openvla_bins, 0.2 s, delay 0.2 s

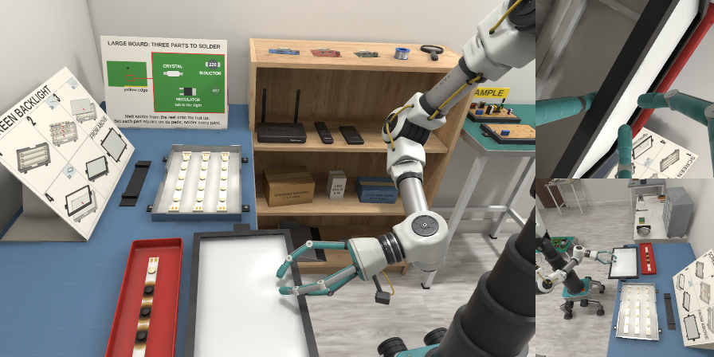R 36 215 744, -93 36 11, -36 -74 -57, 34, tips 0 -26 200, 19 11 199, -19 11 199. Base. Camera 618, 5 -82 -56

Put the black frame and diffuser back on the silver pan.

128 127 127 129 128 129 36 128 130 128 127 127 127 129 128 127 128 128 128
